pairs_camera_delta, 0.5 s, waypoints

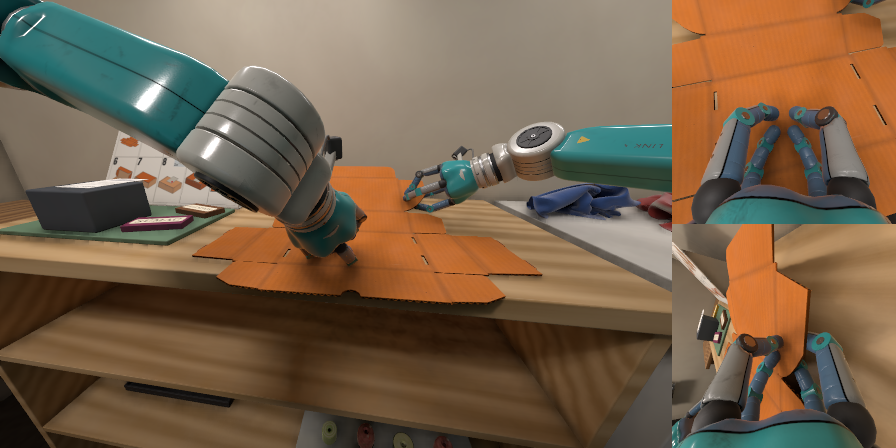R 164 -58 491, -74 26 62, 27 96 -9, 4, tips 0 -10 122, 12 0 120, 0 8 122, -15 0 121. L 6 26 338, 26 35 90, 82 -58 -2, 19, tips 0 17 123, 17 0 123, 0 -15 123, -15 0 123. Base. Camera 159, 0 -94 -33

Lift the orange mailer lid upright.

R: position x=+1 y=+0 z=+1 rotation rx=+0.0 ry=+0.1 rz=-0.1 grip=-4 thumb thumb_x=+0 thumb_y=+9 thumb_z=-6 index index_x=-9 index_y=+0 index_z=-5 middle middle_x=+0 middle_y=-15 middle_z=-10 ring ring_x=+15 ring_y=+0 ring_z=-8 | L: position x=-1 y=+7 z=+2 rotation rx=-0.4 ry=-0.1 rz=+0.2 grip=+15 thumb thumb_x=+0 thumb_y=+0 thumb_z=+0 index index_x=+0 index_y=+0 index_z=+0 middle middle_x=+0 middle_y=-15 middle_z=+4 ring ring_x=-15 ring_y=+0 ring_z=+4 | base forward=+0 left=+0 turn_left=+0.0
